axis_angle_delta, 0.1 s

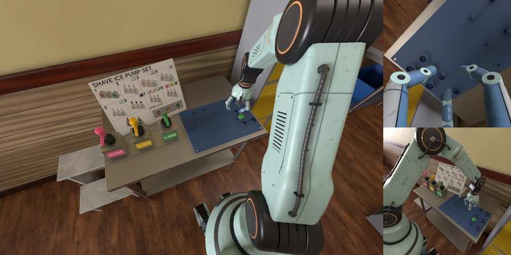R 429 -217 120, 0 1 -100, 94 35 0, 46, tips 0 -31 146, 27 15 147, -27 16 147. Base. Head -21 57. Camera 38 185 703, 51 -20 -84, -36 -93 0

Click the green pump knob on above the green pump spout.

position: -0.3 -4.3 -2.3; rotation: -0.07 0.03 1.00 6.5; gripper: 4.5; thumb: 0.0 0.0 0.0; index: 0.0 0.0 0.0; middle: 0.0 0.0 0.0
base: 0.0 0.0 0.0
